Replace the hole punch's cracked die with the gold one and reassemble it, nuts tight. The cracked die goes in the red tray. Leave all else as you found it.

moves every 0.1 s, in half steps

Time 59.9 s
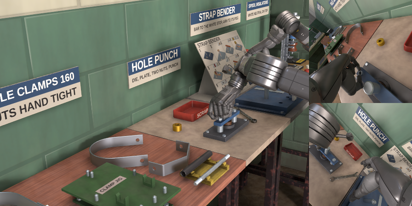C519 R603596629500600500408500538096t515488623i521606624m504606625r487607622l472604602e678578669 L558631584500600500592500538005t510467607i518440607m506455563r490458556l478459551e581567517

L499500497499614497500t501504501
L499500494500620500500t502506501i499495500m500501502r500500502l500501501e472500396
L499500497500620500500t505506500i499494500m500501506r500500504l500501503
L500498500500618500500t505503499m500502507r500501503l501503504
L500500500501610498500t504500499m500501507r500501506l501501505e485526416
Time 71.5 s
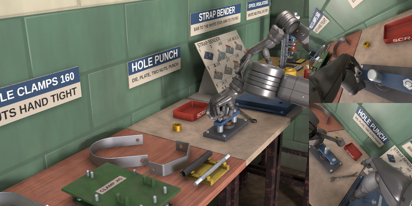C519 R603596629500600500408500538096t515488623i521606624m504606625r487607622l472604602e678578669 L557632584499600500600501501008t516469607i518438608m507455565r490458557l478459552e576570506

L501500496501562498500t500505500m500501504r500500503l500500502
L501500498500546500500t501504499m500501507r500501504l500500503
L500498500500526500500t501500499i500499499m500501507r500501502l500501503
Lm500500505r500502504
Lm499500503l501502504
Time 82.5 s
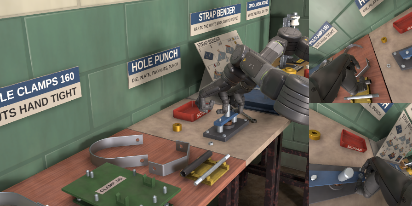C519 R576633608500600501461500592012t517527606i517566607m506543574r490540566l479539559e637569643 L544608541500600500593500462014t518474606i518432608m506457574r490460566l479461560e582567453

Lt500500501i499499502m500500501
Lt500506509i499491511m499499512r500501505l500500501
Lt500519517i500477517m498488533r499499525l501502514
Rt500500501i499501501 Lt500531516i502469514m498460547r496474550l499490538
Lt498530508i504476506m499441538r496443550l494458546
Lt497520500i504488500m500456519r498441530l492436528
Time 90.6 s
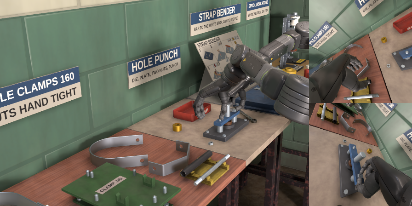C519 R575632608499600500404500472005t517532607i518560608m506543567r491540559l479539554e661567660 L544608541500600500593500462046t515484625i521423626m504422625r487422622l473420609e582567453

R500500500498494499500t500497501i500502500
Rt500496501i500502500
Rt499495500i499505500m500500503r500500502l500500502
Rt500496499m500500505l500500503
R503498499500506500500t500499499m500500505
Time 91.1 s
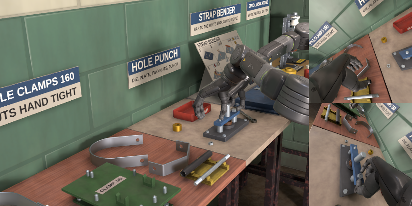C519 R575633608500600500406500467014t517526607i518566608m506543570r491540562l479539556e662567660 L544608541500600500593500462046t515484625i521423626m504422625r487422622l473420609e582567453

R503498499501530498500t501502499m500500504r500500502e491490492
R503498499501558498500l500500502
R503498499502574501500t500501500r500500502
R504498498502588501500r500500502
R503498499500602500500l501500501
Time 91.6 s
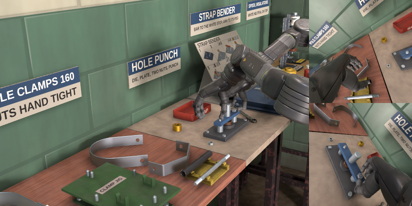C519 R575633609500600500400500507013t517527606i517566608m506543574r491540564l478539559e657562656 L544608541500600500593500462046t515484625i521423626m504422625r487422622l473420609e582567453

R503498499500612500500r499500502
R504498498500618500500
R505498496500620500500e419482416
R505498496500620500500
R505498496501622498500
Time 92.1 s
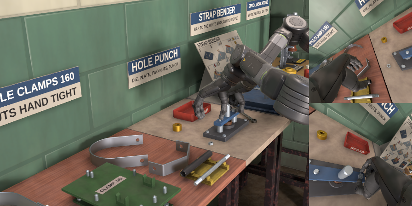C519 R576633608500600500450500587013t517527606i517567608m506543574r490540566l479539560e639558638 L544608541500600500593500462046t515484625i521423626m504422625r487422622l473420609e582567453

R505500496501620498500t500501500i500498500
R505500496501598498500t500505500i500494500
R504500498500568500500
R504498501498536499500i501494500
Ri500499500
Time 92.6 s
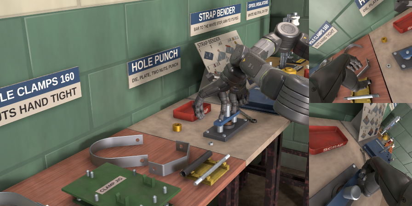C519 R576633608500600500531499595006t517532607i518562609m506543574r490540566l479539560e629562627 L544608541500600500593500462046t515484625i521423626m504422625r487422622l473420609e582567453

R502498501500468500500t500501500i500500499
R502500501499420502500t501500499i501496498r500500499e533476533
R502498504499390502500t501504497i502491496m500500497r500500497l500500498
R502498504500382500500t501508495i502488494
R501498503500380500500m500500497r500500497l501500497
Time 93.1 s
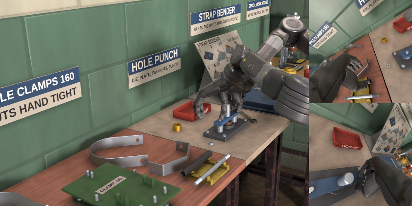C519 R576633608500600500478500597005t518532606i519560608m506543572r490540564l479539558e637558637 L544608541500600500592500462046t515484625i521423626m504422625r487422622l473420609e582567453

R499498502500380500500t501510496i502489495m500500497r500500497e576504581
R499498502500380500500m500500497l501501497
R499498502500380500500t501510495m500500497r500500497
R500498500500390500500m500500497l500500498e568530561
R500498500499404502500m500500497r500501497l500500498e553516539
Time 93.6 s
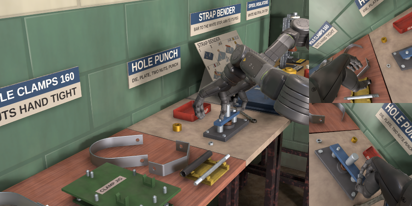C519 R576633608501600500405501530004t517532607i519559608m506543568r490540560l479540555e656563655 L544608541500600500593500462046t515484625i521423626m504422625r487422622l473420609e582567453

R500500500499416502500t501509496i501490495r500500498
R500498500499432502500t500504498i500496498m500500501r500500499l500501500
R500498500500450500500t500499500i501500500r500500502l500500501
R500498500500494500500i501501500
R502500501500540500500t500497500i500502500
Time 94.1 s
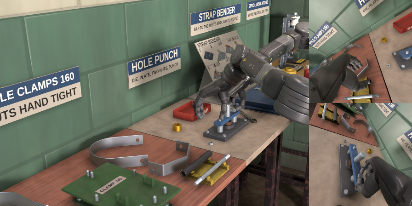C519 R575633608500600500404500474006t518531607i519560609m506543567r490540560l478540554e661566660 L544608541500600500593500462046t515484625i521423626m504422625r487422622l473420609e582567453

R503498499500570500500t500497500i500502499
R504498498500586500500t499495500i499505500m500500501l501500501
R503498499500598500500t500497500i499506500m500500504r500500502l501499502
R503498499500608500500t500499500i499504500m500500505r500501503l501499504
R504498498500618500500m500500505r500500504
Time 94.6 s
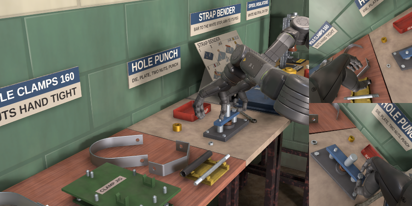C519 R576633609500600500412500547013t517527607i518566608m506543571r490540562l479539556e651560651 L544608541500600500593500462046t515484625i521423626m504422625r487422622l473420609e582567453

R504498498500620500500r500500502l500500502e417480415
R504498498501622498500r500500502l500500502
R505498496501620498500m500500501r500500502
R506500494501622498500
R505498496500604500500t500505500i500495500
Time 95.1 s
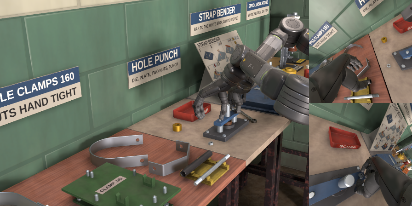C519 R576633608500600500496500600013t518527607i518567608m506543574r490540566l479539560e633559632 L544608540500600500593500462046t515484625i521423626m504422625r487422622l473420609e582567453

R504498498500576500500
R503498499498542499500i500495500
R503500499498516499500t500502500i501495500
R503498502500478500500i500499500e508490505
R502498504500430500500t500502499
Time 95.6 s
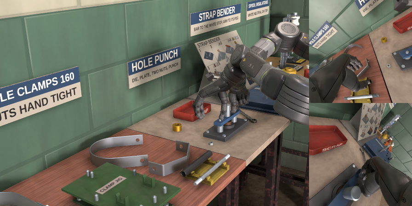C519 R576633608500600500531500595005t518532607i518561608m506543574r490540566l479539560e629561627 L544608541500600500593500462046t515484625i521423626m504422625r487422622l473420609e582567453

R502498504500394500500t500500499i500497499
R501498503500382500500t500504497i501493496m500500498r500500498l500500498
R501498503500380500500t500508495i502489494m500500497r500500497e566488571
R501498503500380500500t500509495i502489494m500500497l501500497
R499496502499380502500t501510496i502489495m500500497r500500497l501501497
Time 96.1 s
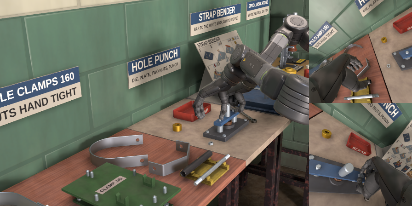C519 R576633608501600500435500576004t518532606i518559607m507543571r490540564l479539558e644557643 L544608541500600500592500462046t515484625i521423626m504422625r487422622l473420609e582567453

R500496500499380502500m500500497r500500497e580526578
R500496500499388502500m500500497r500500497l501500498
R500498500500400500500t501510495m500500497r500500497l500500498e555518543
R500498500500412500500t501509495i502490495
R500498500500426500500t500504498i501496498m500500499r500500499
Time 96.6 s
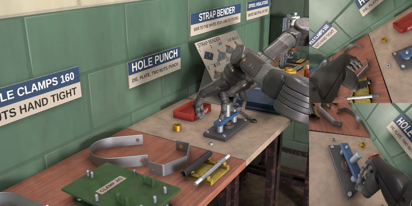C519 R575633608500600501400500494004t518533606i518559608m507543567r491540559l479540554e659563657 L544608541500600500593500462046t515484625i521423626m504422625r487422622l473420609e582567453

R500498500499446502500t500499500i500500501m500500502r500500502l500500501
R500498500500490500500i500501500r500500502
R502498501498536499500t500498500i500502500
R502498501500568500500t500498500i500502499
R503498499500584500500t499496500i499504499
